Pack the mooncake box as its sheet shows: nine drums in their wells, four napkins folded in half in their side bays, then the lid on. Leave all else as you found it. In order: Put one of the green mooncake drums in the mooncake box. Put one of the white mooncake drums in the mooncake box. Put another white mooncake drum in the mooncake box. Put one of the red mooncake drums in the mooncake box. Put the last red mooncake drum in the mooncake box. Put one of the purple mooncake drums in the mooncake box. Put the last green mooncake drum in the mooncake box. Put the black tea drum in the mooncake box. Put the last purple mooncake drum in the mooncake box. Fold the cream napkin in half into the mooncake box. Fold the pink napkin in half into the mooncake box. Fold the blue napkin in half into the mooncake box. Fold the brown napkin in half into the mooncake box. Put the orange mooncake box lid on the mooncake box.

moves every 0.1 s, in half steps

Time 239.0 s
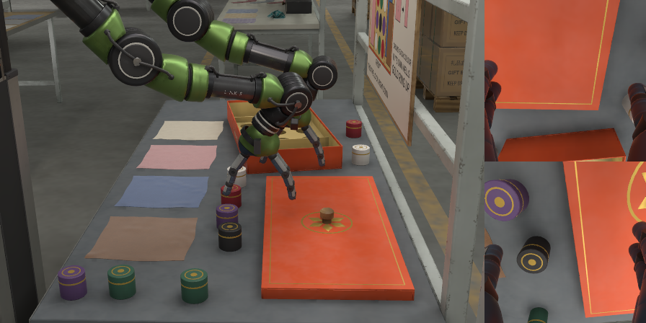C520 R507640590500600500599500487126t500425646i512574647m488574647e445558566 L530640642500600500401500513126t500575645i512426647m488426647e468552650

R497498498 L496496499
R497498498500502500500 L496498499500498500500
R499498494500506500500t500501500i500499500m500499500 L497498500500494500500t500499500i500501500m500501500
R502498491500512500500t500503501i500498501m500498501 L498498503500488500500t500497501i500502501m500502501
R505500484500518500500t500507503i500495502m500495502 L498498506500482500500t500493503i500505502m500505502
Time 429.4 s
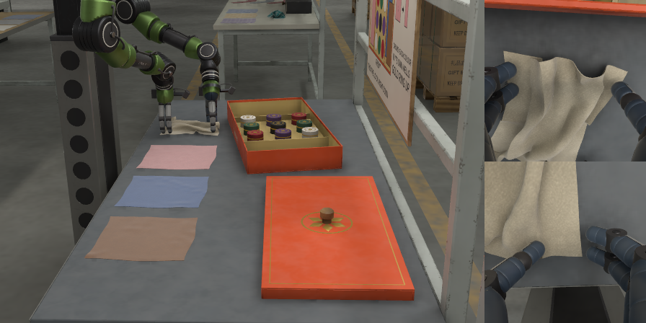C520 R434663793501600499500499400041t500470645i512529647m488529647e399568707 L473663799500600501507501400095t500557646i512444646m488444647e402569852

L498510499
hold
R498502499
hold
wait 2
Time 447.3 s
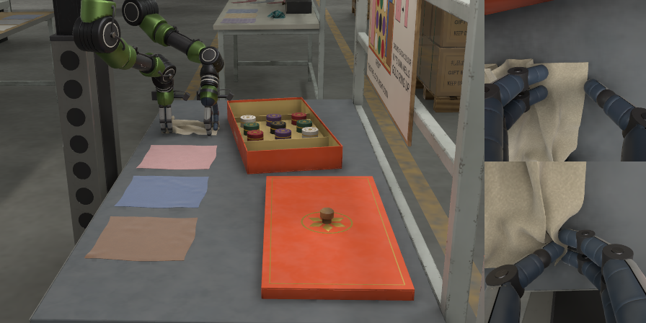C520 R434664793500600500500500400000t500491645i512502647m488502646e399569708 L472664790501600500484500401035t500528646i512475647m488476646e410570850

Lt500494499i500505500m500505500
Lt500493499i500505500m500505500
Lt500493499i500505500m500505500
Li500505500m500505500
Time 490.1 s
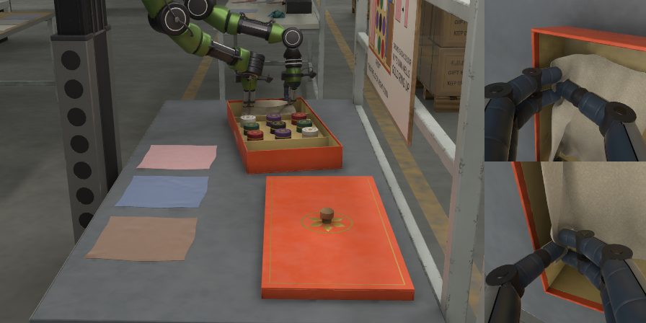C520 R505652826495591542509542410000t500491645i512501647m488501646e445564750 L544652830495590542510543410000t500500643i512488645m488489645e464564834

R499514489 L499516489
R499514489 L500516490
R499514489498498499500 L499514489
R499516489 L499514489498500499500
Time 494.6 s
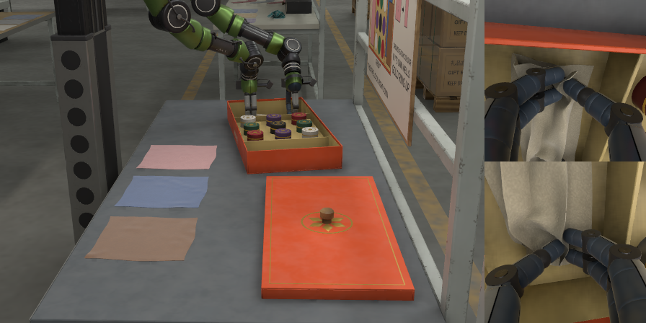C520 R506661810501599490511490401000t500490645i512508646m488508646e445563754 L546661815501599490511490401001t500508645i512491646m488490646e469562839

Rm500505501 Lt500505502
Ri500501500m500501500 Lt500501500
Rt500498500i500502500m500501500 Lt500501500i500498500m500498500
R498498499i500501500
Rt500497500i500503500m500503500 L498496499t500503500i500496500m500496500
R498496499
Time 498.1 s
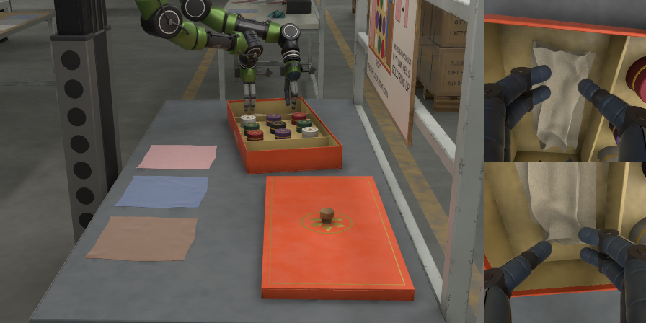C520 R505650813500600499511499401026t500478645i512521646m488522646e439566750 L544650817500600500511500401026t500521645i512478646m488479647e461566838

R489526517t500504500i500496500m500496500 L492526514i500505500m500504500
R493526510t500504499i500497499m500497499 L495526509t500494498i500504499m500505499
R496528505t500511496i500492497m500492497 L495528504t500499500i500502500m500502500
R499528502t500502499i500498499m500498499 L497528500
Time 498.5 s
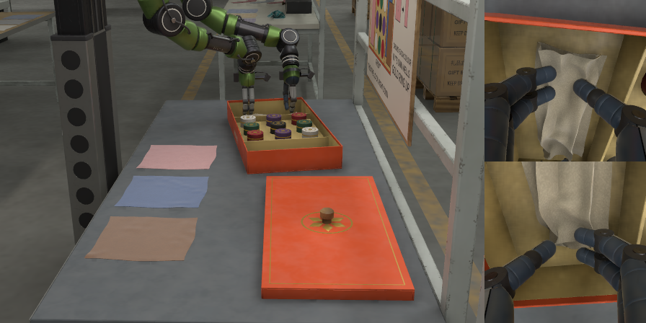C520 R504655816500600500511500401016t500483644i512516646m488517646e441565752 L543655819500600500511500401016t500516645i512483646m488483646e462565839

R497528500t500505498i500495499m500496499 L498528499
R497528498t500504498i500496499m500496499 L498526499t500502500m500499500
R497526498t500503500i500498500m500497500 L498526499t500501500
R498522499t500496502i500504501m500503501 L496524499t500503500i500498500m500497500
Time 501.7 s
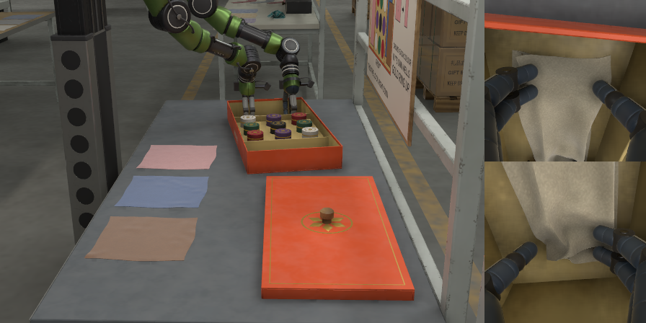C520 R504662815500600501511501401057t500462646i512536647m488536647e445563754 L543662818500600500511500401056t500537645i512464647m488464646e467563838

hold
Rt500499500i500502500m500502500 Lt500502500i500498500m500498500
hold
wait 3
R498494499 L498494499
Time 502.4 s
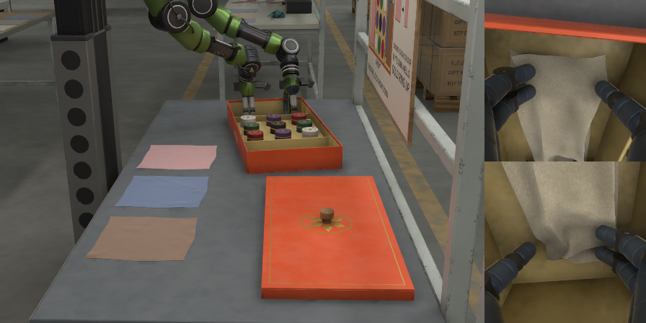C520 R504662815500600500511501401059t500461645i512538647m488538647e445563754 L544662818500600500511500401060t500539645i512462646m488462646e467563838

R498490499 L497490500
R498484499 L497484500
R497478498 L496478499
R497472498498498499500 L498472499
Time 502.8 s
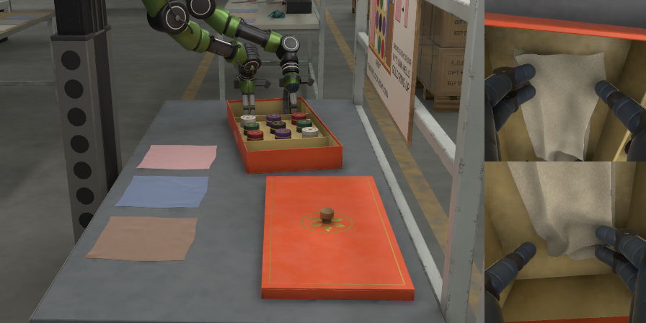C520 R504660815500600500511500401059t500461645i512538647m488538647e444563753 L543660818500600500511500401060t500539645i512462646m488462646e465564838

R497468498t500501500i500499500m500499500 L498466499t500499500i500501500
R498464496 L498462499m500501500
R499460494t500502500i500497500m500497500 L498460496t500497500i500502500m500503500
R499456492t500505500i500496500m500496500 L498458493t500495500i500504500m500504500
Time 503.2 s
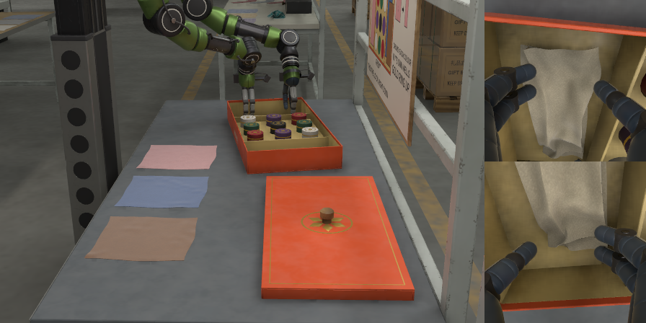C520 R504654815500600500512500401057t500462646i512537647m488537647e441565751 L544654818500600500511500401057t500538645i512463647m488463646e462565838

R499454492t500503500i500497500m500497500 L499454492t500497500i500503500m500503500
R499456489t500505499i500496499m500496499 L497454490500498500500t500495500i500504500m500504500
R499458489t500508498i500493499m500494499 L499456492t500492498i500507499m500507499
R499464492t500502500i500499500m500499500 L498464493t500498500i500501500m500501500
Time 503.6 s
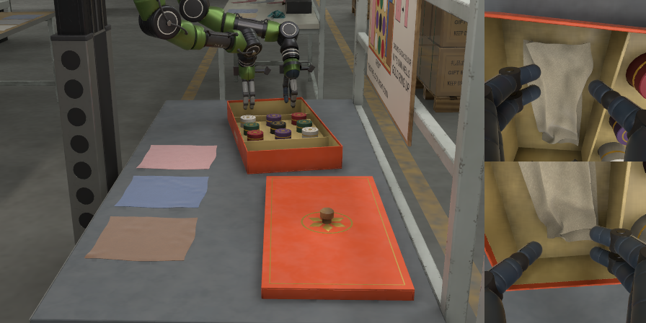C520 R504647813500600500512500401045t500469644i512531646m488531646e438566749 L544647817500600500511500401045t500531645i512469646m488469646e459566838

R499474494t500498501 L498474496t500502500
Lt500504501
hold
hold
hold
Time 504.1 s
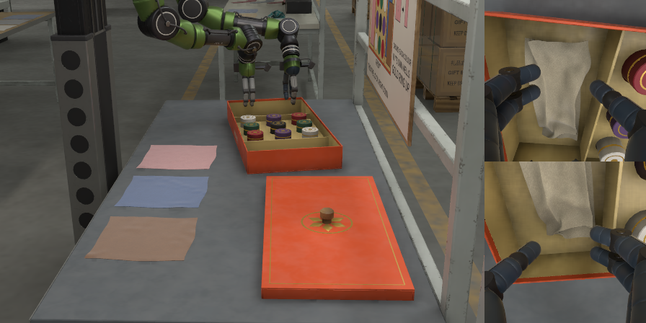C520 R504645813500600500512500401049t500466646i512533646m488533646e437567748 L544645816500600500511500401050t500534645i512467646m488467646e458567838

R492496497 L494498498t500498500i500502500m500501500
R484492495 L487498497t500493499i500505500m500505500
R470486490 L474500498t500499500i500501500m500501500
R458478485500502500500 L462502496t500491498i500507499m500507499
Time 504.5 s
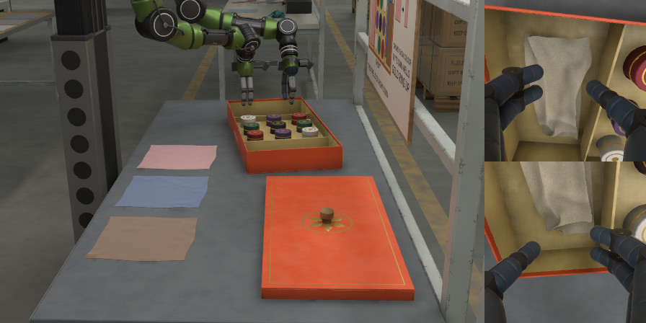C520 R502644812500600500512500401049t500466646i512533646m488533646e435568747 L542645816500600500512500401044t500530645i512470647m488470646e456567838

R446476481 L454502497500502497500t500498500i500503500m500503500
R443474482t500501500i500499500m500499500 L448504498t500496500i500505500m500504500
R441476478 L447506497t500497501i500504500m500504500
R444478474i500500501m500500501 L447512497i500504501m500504501
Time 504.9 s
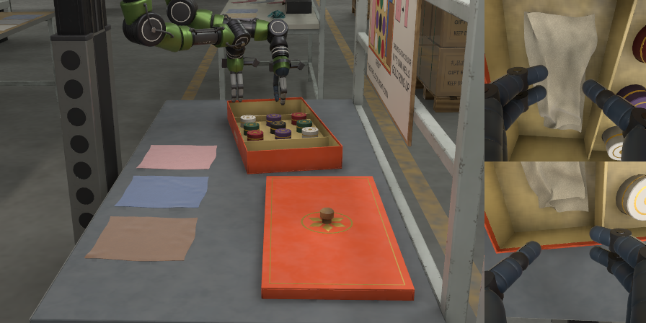C520 R493640809500600500511500401048t500467646i512532646m488532646e427570742 L534646816501600500511500401034t500525645i512475646m488474646e448569839

R445484470500500503500t500504499i500497500m500497500 L445516496t500496500i500504500m500504500
R443488469t500502500i500498500m500498500 L442520496t500496500i500504500m500504500
R444490467t500505499i500496499m500496499 L442520496t500499500i500502500m500501500
R444490467500500500500t500500501i500499500m500499500 L442520496t500493498i500506498m500506498
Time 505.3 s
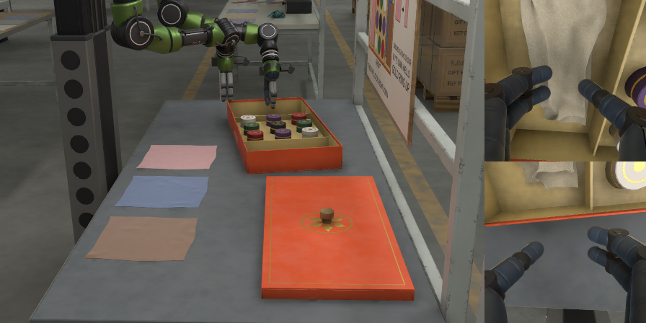C520 R485638804499600500511500401042t500470645i512530646m488530646e419572736 L525649815501600500511500401027t500522645i512479647m488478646e440571839

R449490471t500503500i500497500m500497500 L445522496t500498500i500503500m500503500
R454492475t500499500i500499500m500499500 L452522496t500495499i500504499m500504499
R466494479 L464524498t500488496i500510497m500509498
R477496484t500499500i500501500m500501500 L476528499t500499500i500501500m500500501
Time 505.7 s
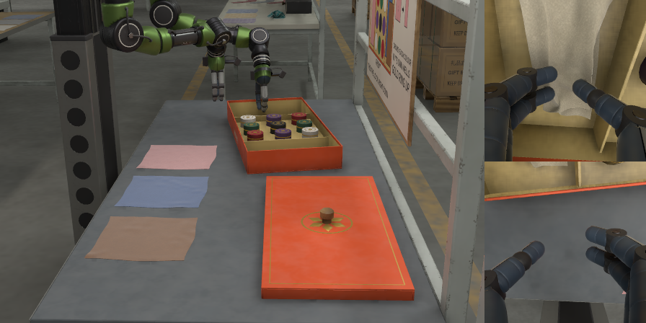C520 R478637800500600500511500401041t500470645i512528646m488528646e412572731 L518653815501600500511500401011t500513643i512486645m488484645e433572839

R487498490 L487528500t500494498i500505499m500505499
R493500492 L494530501t500507503i500495502m500497502
L498528499m500498501
R496498495 L498528499
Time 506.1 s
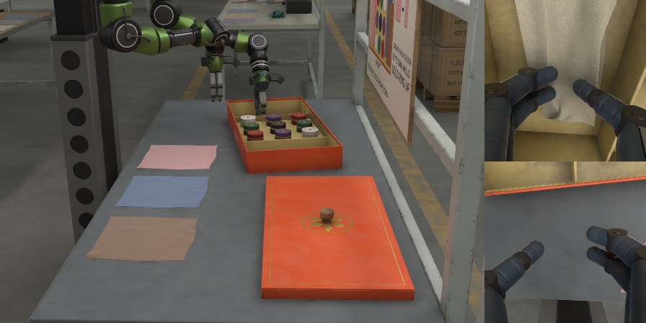C520 R477637799500600500511500401042t500470645i512529646m488529646e410572730 L517658815501600500511500401017t500518645i512483646m488483646e434572839

L498526499500500500500t500503501
R495498496 L498524499t500504500i500496500m500496500
R495500496 L497518500
R496500495 L498512499t500504500i500496500m500496500
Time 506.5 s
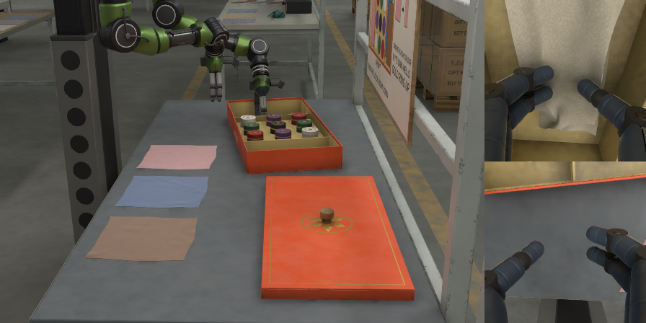C520 R477637799500600500511500401042t500470645i512529646m488529646e410572730 L517662815500600500511500401025t500521645i512480646m488480646e436572839

Lt500504500i500496500m500496500
R496498495 Lt500505500i500495500m500495500
Lt500505500i500495500m500495500
R496498495 Lt500504500i500496500m500496500
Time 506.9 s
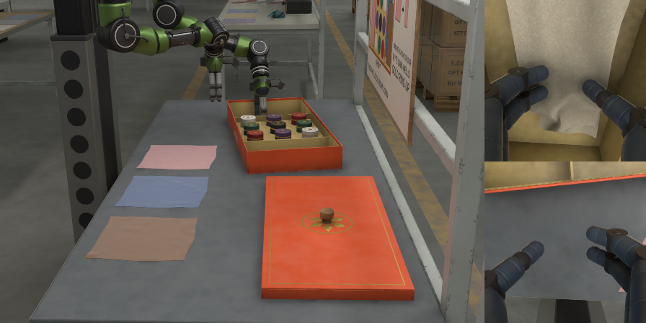C520 R476637798500600500511500401042t500470645i512529646m488529646e409572729 L517663815501600500511500401035t500527645i512475646m488475647e436572839

R496500495 Lt500504500i500495500m500495500
R496500495 Lt500504500i500496500m500496500
R496500495 Lt500505500i500495500m500495500
Li500496500m500496500
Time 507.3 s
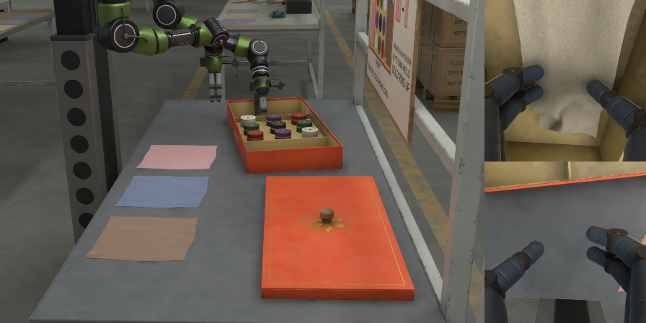C520 R476637797500600500511500401042t500470645i512529646m488529646e409572729 L517663815501600500511500401045t500532645i512470646m488470647e436572839

R496500495 Lt500505500i500495500m500495500
Li500496500m500496500
R496498495 L497498500t500505500i500495500m500495500
L497494500m500496500
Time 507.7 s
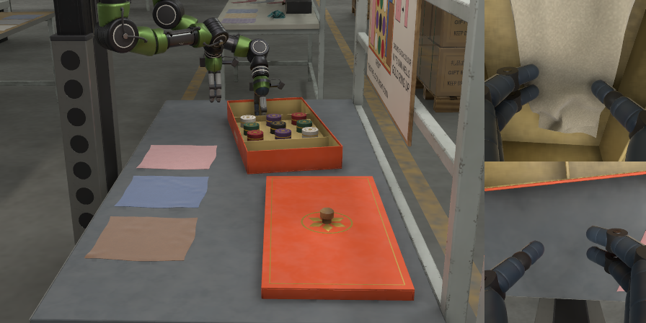C520 R476637796500600500511500401042t500470645i512529646m488529646e408572729 L517663815501600500511500401054t500536645i512465646m488465647e436572839

R495498496 L497488500t500504500i500496500m500496500
R495500496 L497480500
R496500495 L498474499
L498468499t500499500i500500501m500501500
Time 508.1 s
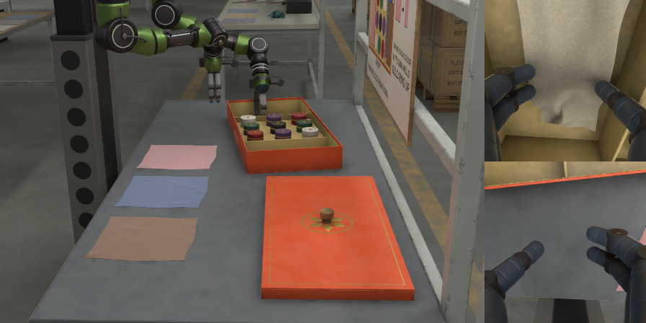C520 R476637796499600500511500401042t500470645i512529646m488529646e408572728 L517660815501600500511500401060t500539645i512462646m488462647e435572839

R498498496 L500464497t500499500m500501500
L498458496m500501500
R496498495 L500452493t500495500i500504500m500504500
L499446489t500497500m500503500
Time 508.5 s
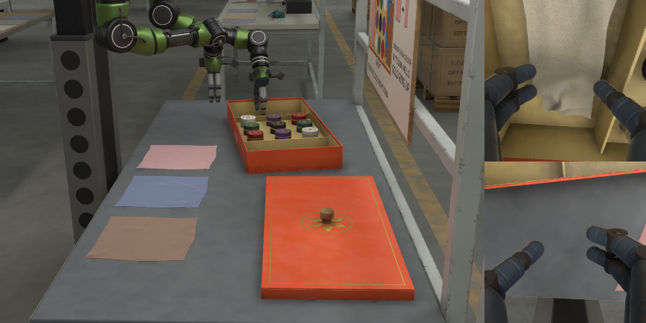C520 R475637795499600500511500401042t500470645i512529646m488529646e408572728 L517653814501600500511500401056t500536645i512464647m488464647e433572839

R496500495 L500444487t500495500i500505499m500504500
R495500496 L498446486t500490498i500509498m500508499
L500454487t500498500i500502500m500502500
L500466490t500501500i500499500
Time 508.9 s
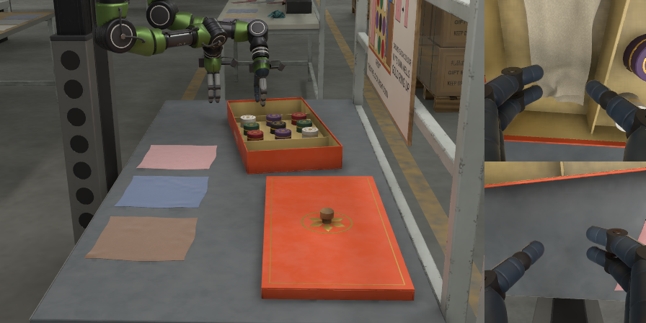C520 R475637795500600500511500401042t500470645i512529646m488529646e407572728 L517645812501600500511500401044t500530645i512470646m488469646e431572839

L499478494
R498498499 Lm500498500
hold
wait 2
R492500497 L492498494
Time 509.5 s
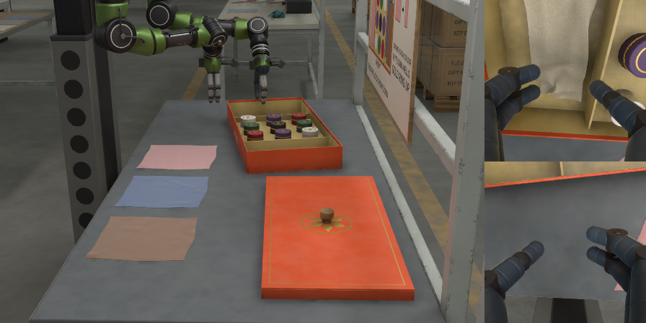C520 R475636795500600500511500401042t500470645i512529646m488529646e407572728 L517643812501600500511500401049t500533645i512467646m488467646e430572839

R484500495500502500500 L485496491500502500500
R469500491 L470492480i500501500m500501500
R455500486500504500500 L455488470500504500500i500500501
R439500481500506500500 L439484458500506500500t500496500i500503500m500503500
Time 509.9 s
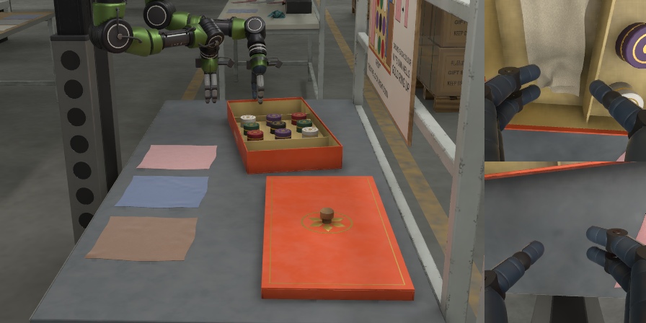C520 R472637794499600500510500400042t500470645i512529646m488529646e404572725 L514642809500600500510500400049t500533645i512467646m488467647e427572840

R426500475500506500500 L426480448500506500500t500499500i500502500m500502500
R418500472500508500500 L418480439500508500500t500496500i500503500m500503500
R416502468500508500500 L413480433500508500500t500501500i500501500m500501500
R420504463500508500500 L417484428500508500500t500500501
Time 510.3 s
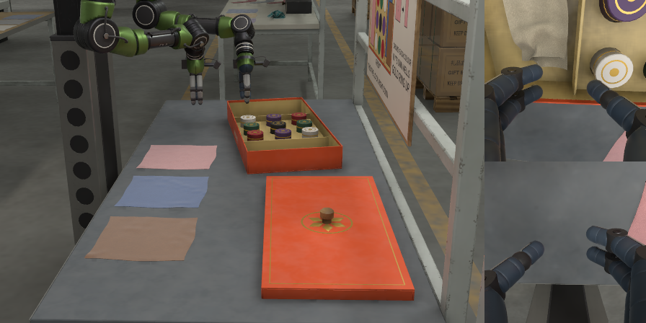C520 R459637789499600500505500400042t500470645i512529646m488529646e395570717 L502639800501600501506501400044t500531645i512470647m488470647e418572842

R425504460500508500500 L422488425499510502500
R434506454500510500500 L430494421497510500500
R442508450500510500500 L436500416497510500500t500499500i500501500m500501500
R449510445500512500500 L442504412497510500500
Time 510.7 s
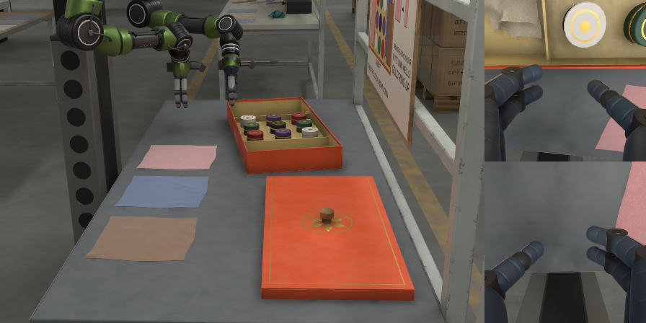C520 R448638782500600500500500400042t500470645i512529646m488529646e386566708 L490638787501600500500500400045t500531646i512470647m488470647e414571846

R453510443500512500500 L446508410499512502500t500498499
R457512441500512500500 L448512410500512500500t500499500
R460514441500510500500 L451514409500512500500
R461518442500510500500 L455518415497510500500
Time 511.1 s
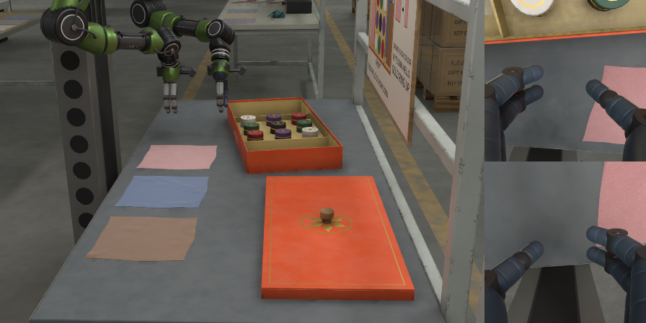C520 R441640773499600500494500400042t500470645i512529646m488529646e377561702 L482640773501600501494501400043t500530646i512470647m488471647e418572847

R464522445 L457522421497508500500
R466528446498506499500 L461526429
R469534448 L465532438499504502500
R469538451 L472536445
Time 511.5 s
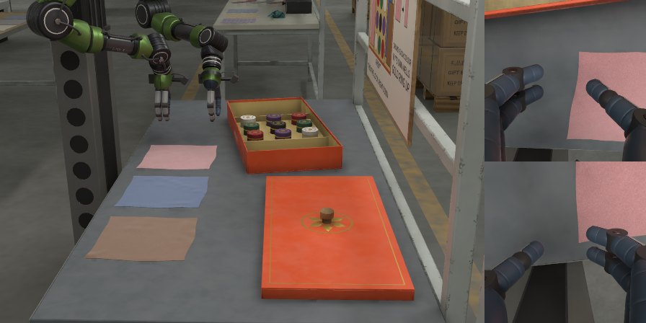C520 R436644764500600500490500400042t500470645i512529646m488529646e369557701 L475644760500600500490500400043t500530646i512470647m488471647e423572843

R474540455 L474538452
R478536460 L478536460500500500500
R482530468 L480530467
R486522476 L487522475
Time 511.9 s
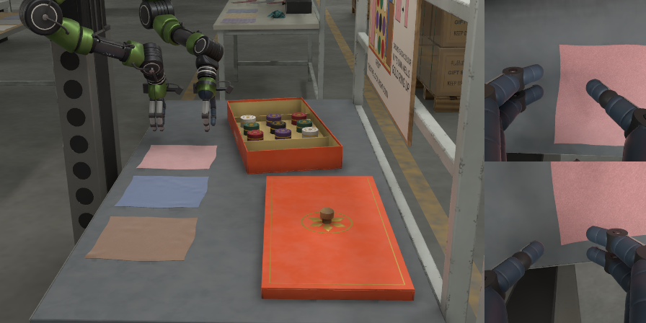C520 R432650757500600500490500401042t500470645i512529646m488529646e362555706 L471650753500600501490501401043t500530646i512470647m488471647e426572839

R489516484 L491514483
R495508491
hold
hold
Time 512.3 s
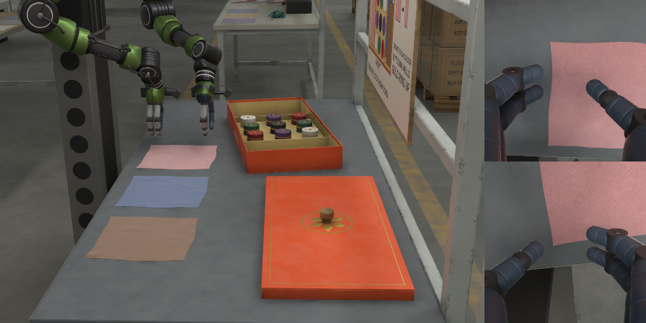C520 R431652755500600500490500400042t500470645i512529646m488529646e359554710 L470652751500600501490501401043t500530646i512470647m488471647e427572838

hold
L499500502
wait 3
R503500502 L500502503
hold
hold
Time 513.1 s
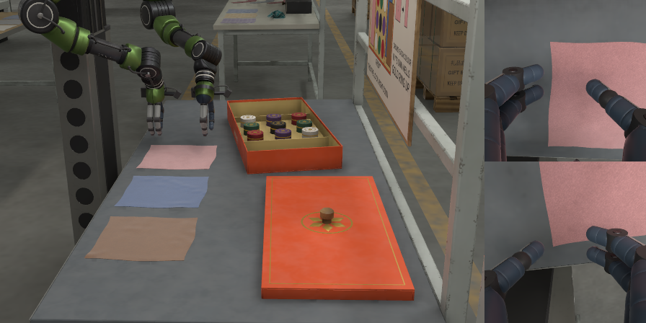C520 R431652755500600500490500400042t500470645i512529646m488529646e360554710 L470652751500600501490501401043t500530646i512470647m488471647e427572838

hold
R499500502
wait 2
R499504502 L499502502
R499508502 L499506502
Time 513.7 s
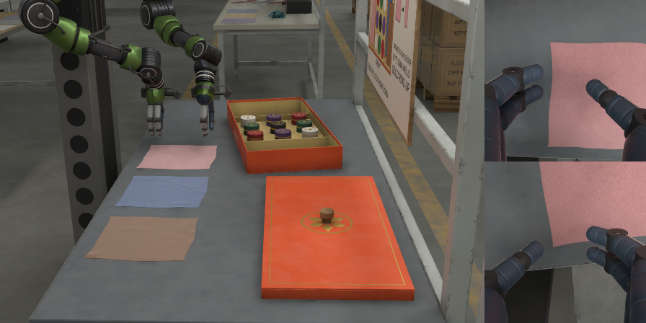C520 R431652755500600499490499400042t500470645i512529646m488529646e360554710 L470652751500600501490501401043t500530646i512470647m488471647e427572838

R499514502 L499514502502500501500
R499520502 L500522500
R499526502 L500528500
R499530502 L500530500
